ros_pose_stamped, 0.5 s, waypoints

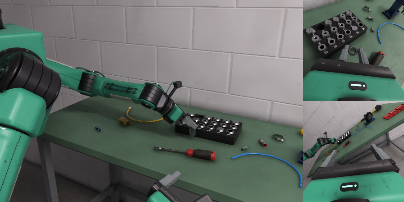R 253 -616 1043, 91 36 -20, 26 -88 -41, 110. L 645 -208 934, 72 -29 -62, -38 -92 -1, 32. Camera -70 -900 1395, 56 75 -35, 80 -60 -1
right_pose: {position: {x: 0.2525, y: -0.6164, z: 1.0435}, orientation: {x: -0.776, y: 0.019, z: -0.580, w: 0.248}}
right_gripper: {position: 0.1100}
left_pose: {position: {x: 0.6451, y: -0.2082, z: 0.9338}, orientation: {x: 0.884, y: -0.177, z: 0.426, w: 0.081}}
left_gripper: {position: 0.0318}

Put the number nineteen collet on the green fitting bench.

right_pose: {position: {x: 0.2530, y: -0.6161, z: 1.0438}, orientation: {x: -0.776, y: 0.018, z: -0.580, w: 0.247}}
left_pose: {position: {x: 0.6422, y: -0.2088, z: 0.8958}, orientation: {x: 0.884, y: -0.179, z: 0.425, w: 0.076}}
left_gripper: {position: 0.0221}
